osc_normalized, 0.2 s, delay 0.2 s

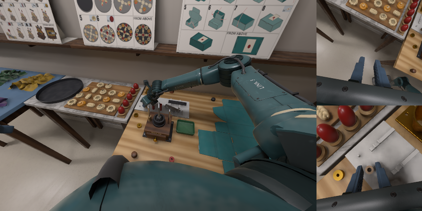R 591 -118 42, 44 23 -87, 46 -89 0, 29. L 394 326 279, 47 -15 -87, -30 -95 1, 23. Base. Head -20 46. Camera 105 -27 529, 66 -24 -72, -34 -94 0

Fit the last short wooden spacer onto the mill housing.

[0.000, 0.000, 0.000, 0.000, 0.000, 0.000, 1.00, 0.000, 0.000, 0.000, 0.000, 0.000, 0.000, 0.59, 0.000, 0.000, 0.000, 0.000, 0.000]
